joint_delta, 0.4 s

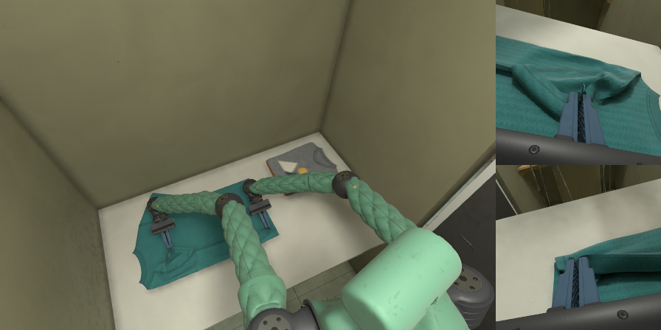R joints 70 1 -113 55 -47 109 -136, 647 98 38, -91 -17 -38, -18 98 0, 4. L joints 71 -1 115 55 -135 -109 -42, 654 583 43, -91 -17 -38, -18 98 0, 4. Torso joints 809. Base. Camera 3 315 1404, 60 -12 -79, -23 -97 -2

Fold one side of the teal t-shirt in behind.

R499498500496499502498496 L498502500494502498503496 B500500500
